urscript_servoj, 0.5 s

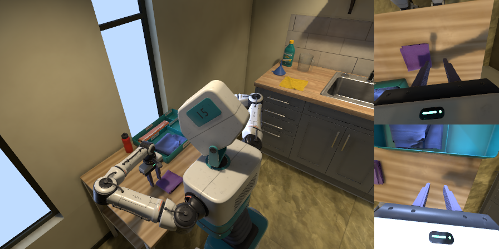R joints 118 67 -116 101 -77 86 31, 443 -364 143, 0 5 -100, 0 -100 -5, 44. L joints 107 29 -105 106 103 -79 -103, 421 91 122, 0 -1 -100, -5 100 -1, 45. Torso joints 329. Base. Camera -289 524 1132, 55 -56 -62, -75 -66 -7
servoj([2.0522, 1.1674, -2.0259, 1.7683, -1.3483, 1.4963, 0.5495]) # right
rq_move(167) # right
servoj([1.8699, 0.4995, -1.8402, 1.8513, 1.7905, -1.3752, -1.8000]) # left
rq_move(166) # left
set_torso([0.329])
set_base([0.000, 0.000, 0.0000])

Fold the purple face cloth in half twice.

servoj([2.0497, 1.1683, -2.0270, 1.7685, -1.3490, 1.4930, 0.5487]) # right
servoj([1.8233, 0.3049, -1.8303, 1.7329, 1.7829, -1.3365, -1.7211]) # left
set_torso([0.331])
set_base([0.000, 0.000, 0.0002])
